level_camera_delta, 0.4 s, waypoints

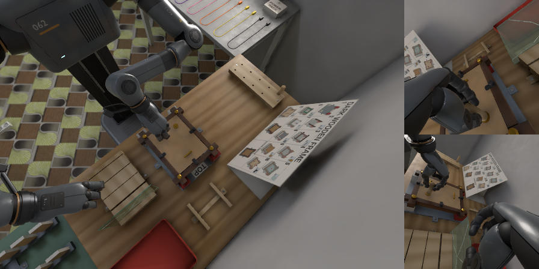R -284 558 23, 1 100 0, 97 -1 23, 9, tips 17 28 108, 25 64 109, 6 44 75, -13 40 66. L -140 687 246, 0 100 0, -77 0 64, 12, tips 17 -31 124, 25 -60 125, 6 -60 125, -13 -40 67. Base. Camera 805, 4 94 34, 100 -4 0

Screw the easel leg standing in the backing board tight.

R500500500500500500499t500500500i500500500m500500500r500500500 L501501501500551499488t503477491i499513495m500511495r500500497 B500500500
